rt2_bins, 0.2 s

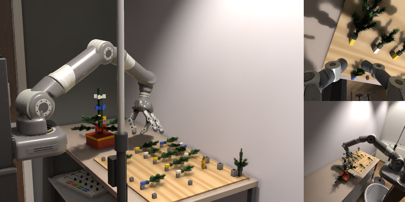R 615 190 893, -31 -25 -92, 45 -89 8, 26, tips 0 -26 176, 30 124 157, 0 23 178, -30 125 157. Base. Camera -204 -1408 1436, 48 85 -21, 87 -49 1

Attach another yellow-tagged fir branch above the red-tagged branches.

0 133 127 121 128 128 100 212 128 128 128 128 128 128 128 128 128 128 128 128 128 128 128
